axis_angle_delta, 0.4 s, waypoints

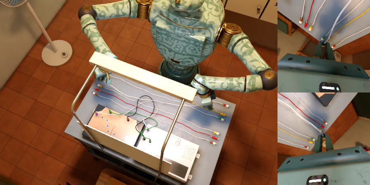R 503 -303 189, 14 -29 -95, 78 -55 28, 12. L 393 288 130, 5 42 -91, -90 -38 -23, 12. Base. Camera 989 226 1429, -36 -22 -91, -43 90 -5

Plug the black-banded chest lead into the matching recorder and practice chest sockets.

right position: 7.1 2.3 1.4; rotation: 0.65 -0.55 -0.52 25.5; gripper: 0.0
left position: 4.1 -4.3 1.0; rotation: -0.68 -0.53 0.51 20.7; gripper: 0.0
base: 0.0 0.0 0.0
